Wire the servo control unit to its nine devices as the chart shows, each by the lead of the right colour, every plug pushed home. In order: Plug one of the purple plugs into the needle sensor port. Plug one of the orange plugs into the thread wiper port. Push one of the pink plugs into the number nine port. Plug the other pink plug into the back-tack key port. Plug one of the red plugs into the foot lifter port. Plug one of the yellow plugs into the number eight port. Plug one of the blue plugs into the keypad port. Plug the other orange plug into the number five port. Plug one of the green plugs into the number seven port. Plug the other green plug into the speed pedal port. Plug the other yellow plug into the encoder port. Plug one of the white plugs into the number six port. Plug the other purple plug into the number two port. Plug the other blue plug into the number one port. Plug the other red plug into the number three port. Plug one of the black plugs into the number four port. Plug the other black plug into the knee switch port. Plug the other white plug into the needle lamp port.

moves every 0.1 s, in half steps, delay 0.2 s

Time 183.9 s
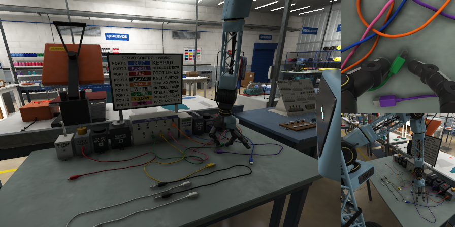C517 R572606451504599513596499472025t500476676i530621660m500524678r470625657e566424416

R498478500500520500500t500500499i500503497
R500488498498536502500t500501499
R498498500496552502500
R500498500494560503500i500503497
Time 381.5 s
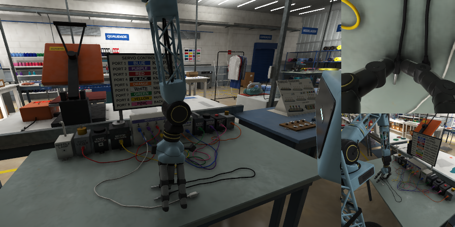C517 R496606376485599496528501404006t500483675i530615665m500512677r470619661e500422367

Ri500496503r500492505
Ri500494504r500492505
R500498500i500497502r500492505
R500486500r500492505
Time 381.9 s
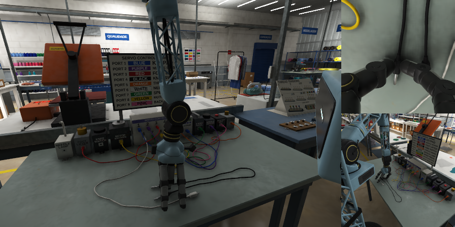C517 R496606376485599496528500404006t500483675i530611668m500512677r470611667e500422368

R500470502i500499500r500492505
R501450508500504500500r500492504
R502434516500510500500i500498501
R502420530500524500500i500495503r500496502
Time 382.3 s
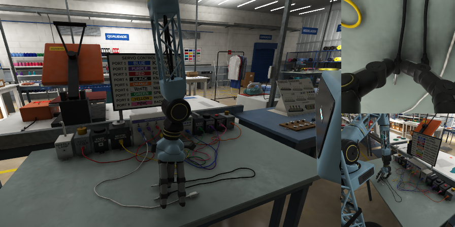C517 R496603376485599496528500404006t500483675i530607671m500512677r470602673e502419368

R503412542498534500500
R503422556498540500500
R505438570498544500500
R502456580498548500500
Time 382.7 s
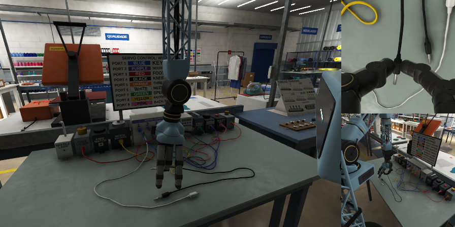C517 R496585382485599499510500401006t500483675i530602674m500512677r470596676e524400375

R501470593500550500500
R504482598500554500500
R502490600500556502500
R502494600500554502500
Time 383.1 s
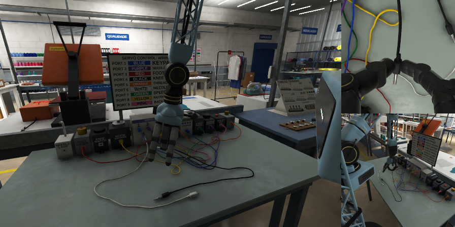C517 R496577397485599503480500402006t500483675i530601674m500512677r470595676e537397383

R503496602500554500500
R503498604500554500500
R503498606500554500500
R505504606500550500500
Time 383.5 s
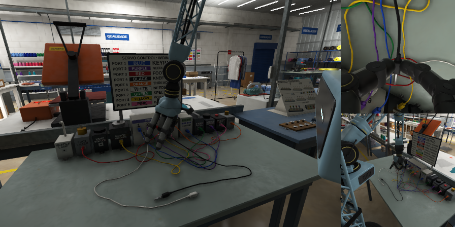C517 R497575421488599509439500421006t500483675i530601674m500512677r470595676e545401392

R507514604500546500500
R506526596502538500500
R506532582502528500500
R501530560502516502500
